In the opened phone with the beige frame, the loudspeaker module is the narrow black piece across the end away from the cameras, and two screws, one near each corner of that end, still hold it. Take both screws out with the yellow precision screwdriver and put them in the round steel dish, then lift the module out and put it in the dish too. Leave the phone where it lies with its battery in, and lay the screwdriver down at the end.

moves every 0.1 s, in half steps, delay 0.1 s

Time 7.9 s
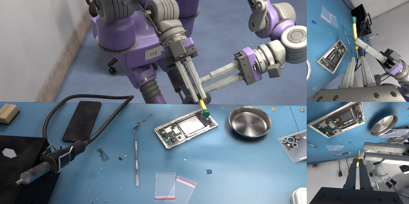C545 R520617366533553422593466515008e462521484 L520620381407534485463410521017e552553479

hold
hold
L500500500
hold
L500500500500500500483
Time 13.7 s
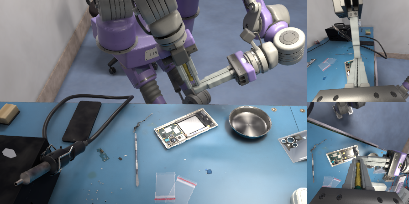C545 R518617381534594505593466515011e469523471 L517621381407535485484500599001e550552479

hold
L506498501500500500489
L514494502
R502502500500498502500 L531490503500498500500
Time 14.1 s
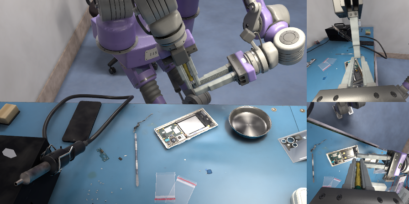C545 R518617381534594505593466515011e469523471 L518620381407535485484500599018e551552479

R506508497499494504500 L552486506502496498500
R511518494497486507500 L569496503503484493515
R517530491496478511500 L578516496508464489500
R522544488492468515500 L577532488512450486500
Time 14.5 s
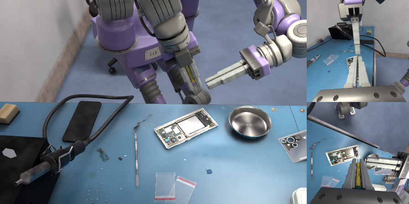C545 R519619381531595506593469520011e470523469 L528619382409537480478499598004e553551482

R530556485489460520500 L571540485512446484500
R536562482487456522500 L569546485510444484500
R535562480488454524500 L569546485508444485500
R532558483489458522500 L565542486504448487500
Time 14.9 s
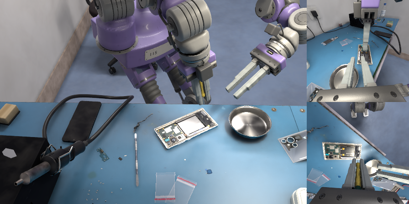C545 R525631378516599506587483547011e475526460 L543627379427548452443496582018e554544489

R528548486491466518500 L555536489502456490500
R521534489494476511500 L543528491501466494500
R513522492495486507500 L530518495499478496500
R505512495497492505500 L516510498500488498500
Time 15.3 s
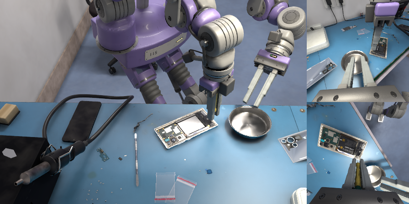C545 R531641375502600501573498568011e482531452 L556634377450554432419499559018e554541493

L506504499500494498500
R500500500
hold
hold
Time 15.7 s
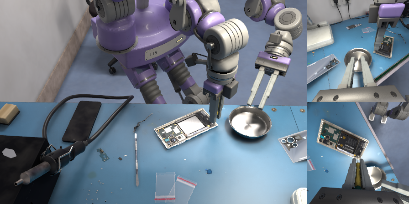C545 R532643374500600500570500571011e483532451 L558636377454554429416500554018e553540493

hold
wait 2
R500500500500508500500
R500500500500520500500
R500500500500538500500
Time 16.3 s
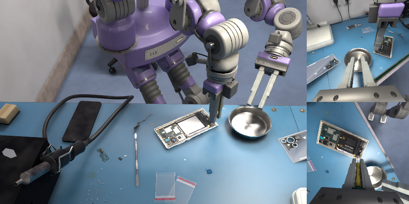C545 R532643374500600500573500568011e483532451 L558636377454554429416500554018e553540493

R500500500500554500500
R498500502500570500500
R498500502500580500500
R498500502500584500500
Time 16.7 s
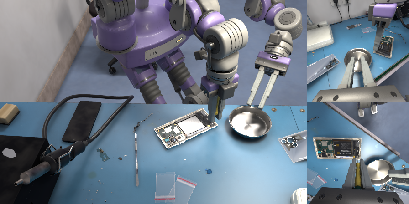C545 R531643374500600500595500531011e483532451 L558636377454554429416500554018e553540493

R500500500500586500500
R500500500500586500500
R500500502500586500500
R498500502500584500500
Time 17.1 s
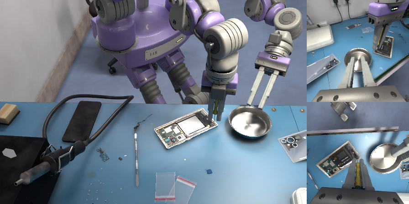C545 R531643375500600500595500469011e483532451 L558636377454554429416500554018e553540493

R498500502500584500500
R498500500500586500500
R500500500498586500500
R500500502498586500500
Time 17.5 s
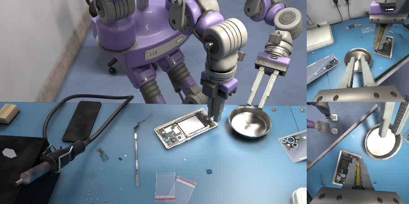C545 R531643375500600500558501419011e483532451 L558636377454554429416500554018e553540493

R498500502500586500500
R498500500500586500500
R500500500500586500500
R500500502500584500500
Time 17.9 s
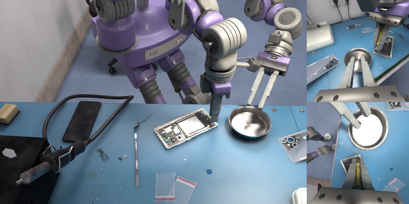C545 R531643375500600500499500400011e483531451 L558636377454554429416500554018e553540493

R498500502500582500500
R498500500498576500500
R500500500498566500500
R500500502500546500500
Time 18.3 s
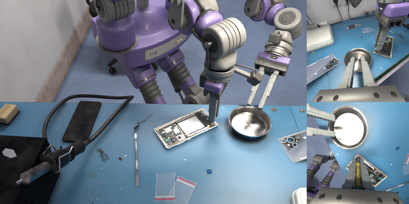C545 R531643375500600500444500417011e482531451 L558636377454554429416500554018e553540493

R500500502500528500500
R500500500500514500500
hold
hold
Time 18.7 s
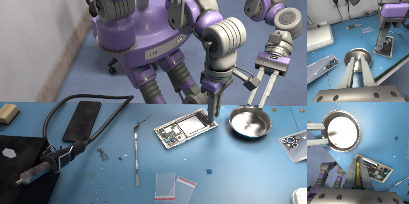C545 R531643376500600500429500429011e482531452 L558636377454554429416500554018e553540493

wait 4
R502504498
R503508495
R504508497
R502508500
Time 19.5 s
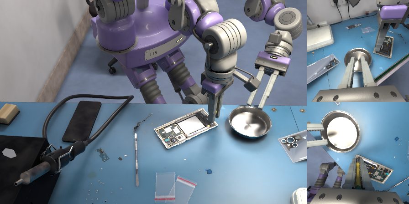C545 R531644375500600500430500429011e483532451 L558636377454554429416500554018e553540493

R500508500
R500508500
hold
hold
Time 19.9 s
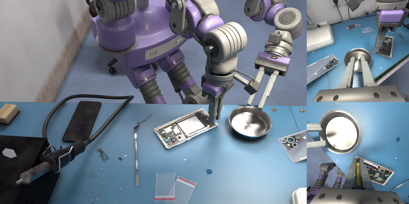C545 R531645375500600500430500429011e483532450 L558636377454554429416500554018e553540493

hold
R500504500
R500506500
R500508500
R500510500500492500500
R500510500500450500500
R500510500500404500500
R500510500502382500500
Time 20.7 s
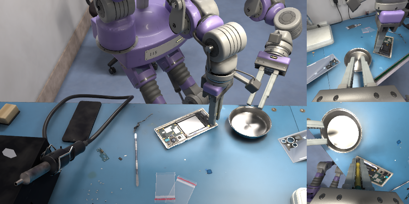C545 R531645375500600500441500420011e483532450 L558636377454554429416500554018e553540493

R500510500502378500500
R500510498500376500500
R500510498500376500500
R500510500500376500500
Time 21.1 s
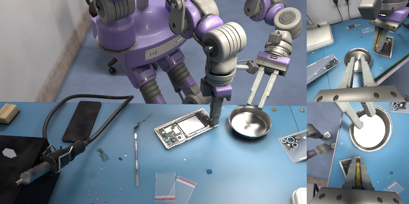C545 R531645375500600500524500403011e483532450 L558636377454554429416500554018e553540493

R500510500500376500500
R500510500500376500500
R500510500502376502500
R500510500502376502500
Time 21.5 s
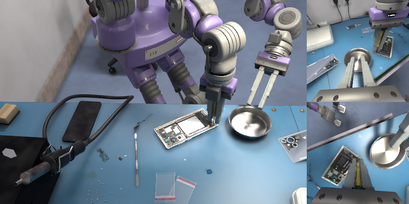C545 R531645375500600499591500458011e483532450 L558636377454554429416500554018e553540493

R500510500500376500500
R500510500500376500500
R500508500500376500500
R500508500502376500500
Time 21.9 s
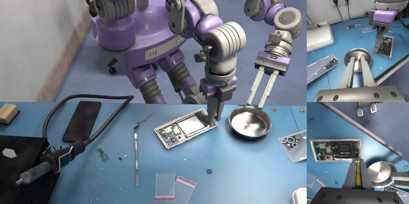C545 R531645375500600499589500545011e483532450 L558636377454554429416500554018e553540493

R500508500502376500500
R500506500500376502500
R500506500500376500500
R500506500500376500500
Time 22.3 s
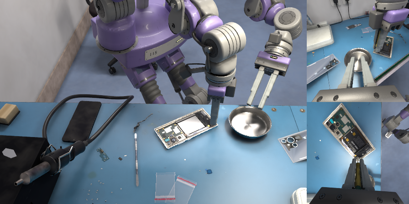C545 R531645375500600500520500598011e483532450 L558636377454554429416500554018e553540493

R500506500500376500500
R500506500500376500500
R500506500500376500500
R500506500500378500500
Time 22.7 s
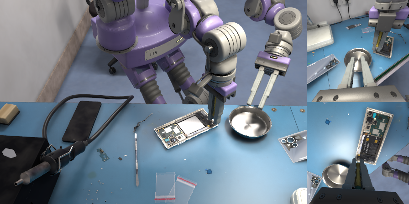C545 R531645375500600500435500576011e483532450 L558636377454554429416500554018e553540493

R500506500500378500500
R500506500500376500500
R500506500500384500500
R498506500500426500500
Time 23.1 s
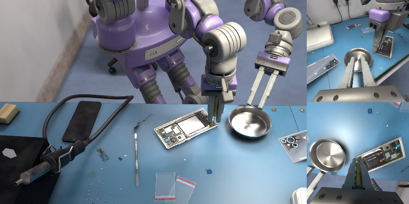C545 R531645375500600500400500497011e483532450 L558636377454554429416500554018e553540493

R498506500500472500500
hold
hold
R500500498
